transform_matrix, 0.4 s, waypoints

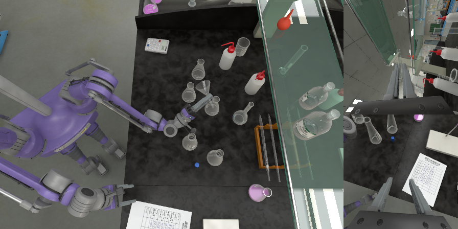R 513 69 216, 26 42 -87, 85 -53 0, 48. L 454 597 271, 17 86 47, 27 42 -87, 7. Camera 640 179 1158, -26 25 -93, 70 72 0
right matrix: 0.461 0.847 0.263 0.513 0.733 -0.531 0.425 0.069 0.500 -0.003 -0.866 0.216; gripper: 0.048
left matrix: 0.948 0.266 0.174 0.454 -0.277 0.422 0.863 0.597 0.156 -0.867 0.474 0.271; gripper: 0.007

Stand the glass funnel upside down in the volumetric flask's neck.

right matrix: 0.461 0.847 0.263 0.513 0.733 -0.531 0.425 0.068 0.499 -0.003 -0.866 0.216
left matrix: 0.908 -0.213 0.361 0.499 -0.177 0.586 0.791 0.633 -0.380 -0.782 0.495 0.286; gripper: 0.000
